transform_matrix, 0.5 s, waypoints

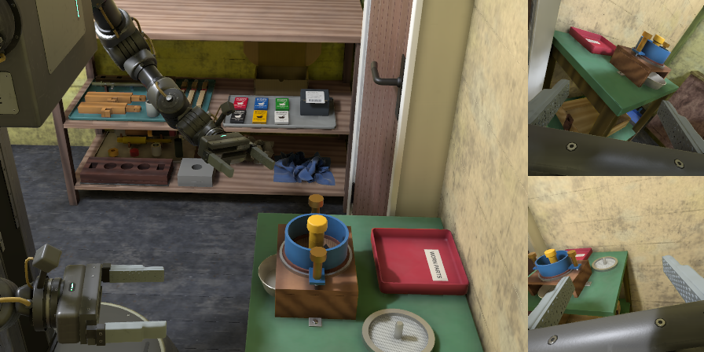R 356 -441 203, 98 19 -10, 20 -98 9, 110. L 443 145 62, 67 -74 -9, -71 -67 22, 110. Camera 525 -1077 793, -3 85 -52, 100 4 0
right matrix: 0.083 0.202 0.976 0.356 0.111 -0.975 0.192 -0.441 0.990 0.092 -0.103 0.203; gripper: 0.110
left matrix: 0.223 -0.712 0.665 0.443 0.080 -0.667 -0.741 0.145 0.971 0.219 -0.092 0.062; gripper: 0.110

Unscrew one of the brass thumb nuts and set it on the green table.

right matrix: 0.441 0.525 0.728 0.466 0.346 -0.848 0.402 -0.289 0.828 0.075 -0.556 0.231
left matrix: 0.223 -0.712 0.666 0.443 0.080 -0.667 -0.741 0.145 0.971 0.219 -0.092 0.061
